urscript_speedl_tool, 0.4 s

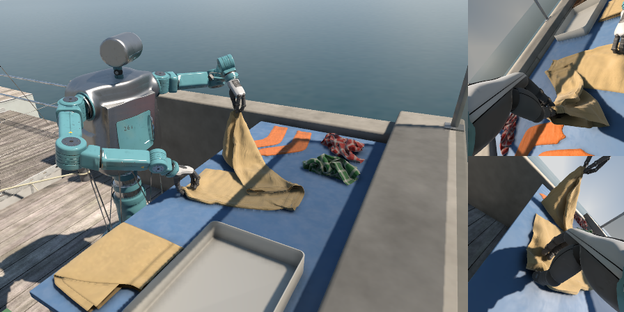R -209 729 1141, 8 99 8, 71 -11 70, 40, tips 16 20 124, 21 74 125, 4 74 125. L 2 509 1454, 0 100 0, -58 0 82, 0, tips 14 -37 125, 21 -47 125, 3 -47 125. Base. Camera 752, -1 46 89, 100 3 0

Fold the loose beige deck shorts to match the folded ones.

speedl(in_tool([-0.003, -0.016, -0.001, 0.07, 0.00, -0.08]), a=5) # right
rq_move(150) # right
set_thumb([0.000, 0.000, 0.000]) # right
set_index([0.000, 0.000, 0.000]) # right
set_middle([0.000, 0.000, 0.000]) # right
speedl(in_tool([0.000, 0.000, 0.000, 0.00, 0.00, 0.00]), a=5) # left
rq_move(255) # left
set_thumb([0.000, 0.000, 0.000]) # left
set_index([0.000, 0.000, 0.000]) # left
set_middle([0.000, 0.000, 0.000]) # left
set_base([0.000, 0.000, 0.000])
